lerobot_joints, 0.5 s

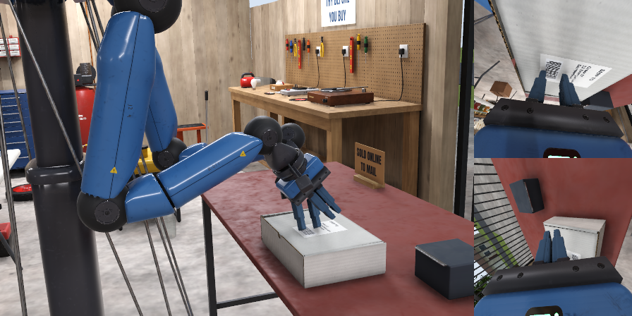R joints -4 -23 137 -1 -74 -89, 421 -197 183, 64 3 -77, -77 -3 -64, 7. L joints -22 4 99 26 -91 -62, 439 -33 92, 2 -47 -88, 100 4 0, 29. Torso joints 725. Base. Camera 3 -1105 527, 23 95 -22, 97 -25 -5
{"right_j1.pos": -3.8, "right_j2.pos": -22.9, "right_j3.pos": 136.8, "right_j4.pos": -1.0, "right_j5.pos": -74.0, "right_j6.pos": -88.5, "right_grip.pos": 7, "left_j1.pos": -21.9, "left_j2.pos": 4.4, "left_j3.pos": 99.3, "left_j4.pos": 25.6, "left_j5.pos": -91.1, "left_j6.pos": -62.5, "left_grip.pos": 31, "t1.pos": 724.7, "forward.pos": 0.0, "left.pos": 0.0, "turn_left.pos": 0.0}

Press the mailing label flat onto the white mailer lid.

{"right_j1.pos": -3.8, "right_j2.pos": -22.8, "right_j3.pos": 136.7, "right_j4.pos": -1.0, "right_j5.pos": -74.1, "right_j6.pos": -88.5, "right_grip.pos": 9, "left_j1.pos": -21.8, "left_j2.pos": 4.3, "left_j3.pos": 98.5, "left_j4.pos": 25.7, "left_j5.pos": -90.3, "left_j6.pos": -63.1, "left_grip.pos": 31, "t1.pos": 724.5, "forward.pos": 0.1, "left.pos": 0.0, "turn_left.pos": 0.0}
